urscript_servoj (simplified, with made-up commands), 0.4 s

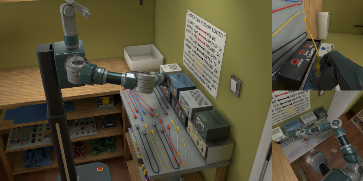R joints 84 25 -111 89 12 -16 16, 645 94 136, 79 9 -60, -8 100 4, 0, tips 27 36 105, 19 57 107, 6 45 63, -10 42 56, -22 41 51. Torso joints 729. Base. Camera 72 -1411 1031, 19 84 -51, 97 -23 -1
servoj([1.4650, 0.4278, -1.9307, 1.5559, 0.2131, -0.2869, 0.2851])
rq_move(255)
set_thumb([0.027, 0.036, 0.105])
set_index([0.019, 0.057, 0.107])
set_middle([0.006, 0.045, 0.063])
set_ring([-0.010, 0.042, 0.056])
set_little([-0.022, 0.041, 0.051])
set_torso([0.729])
set_base([0.000, 0.000, 0.0000])

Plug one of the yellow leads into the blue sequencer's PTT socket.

servoj([1.4790, 0.4499, -1.9645, 1.5294, 0.2019, -0.1449, 0.2489])
set_thumb([0.022, 0.056, 0.092])
set_index([0.023, 0.036, 0.094])
set_ring([-0.010, 0.041, 0.057])
set_little([-0.021, 0.041, 0.051])
set_base([0.000, 0.000, 0.0002])
